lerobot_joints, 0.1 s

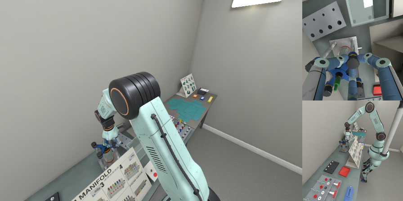R joints 0 26 103 0 46 -137, 485 0 212, 0 0 -100, -74 68 0, 24, tips 0 -19 147, 17 10 146, -18 10 146. Torso joints 309. Base. Camera 30 143 804, 57 -63 -53, -74 -67 0
{"j1.pos": -0.1, "j2.pos": 25.9, "j3.pos": 103.5, "j4.pos": -0.2, "j5.pos": 45.6, "j6.pos": -137.2, "grip.pos": 17, "thumb_x.pos": 0.0, "thumb_y.pos": -19.1, "thumb_z.pos": 146.8, "index_x.pos": 17.2, "index_y.pos": 10.2, "index_z.pos": 145.9, "middle_x.pos": -17.6, "middle_y.pos": 9.9, "middle_z.pos": 145.9, "t1.pos": 309.3, "forward.pos": 0.0, "left.pos": 0.0, "turn_left.pos": 0.0}

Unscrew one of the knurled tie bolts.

{"j1.pos": 0.0, "j2.pos": 25.6, "j3.pos": 103.9, "j4.pos": 0.3, "j5.pos": 45.1, "j6.pos": -163.5, "grip.pos": 6, "thumb_x.pos": 0.0, "thumb_y.pos": -8.1, "thumb_z.pos": 141.8, "index_x.pos": 7.2, "index_y.pos": 2.2, "index_z.pos": 139.9, "middle_x.pos": -5.6, "middle_y.pos": 2.9, "middle_z.pos": 139.9, "t1.pos": 309.4, "forward.pos": -0.1, "left.pos": 0.0, "turn_left.pos": 0.0}
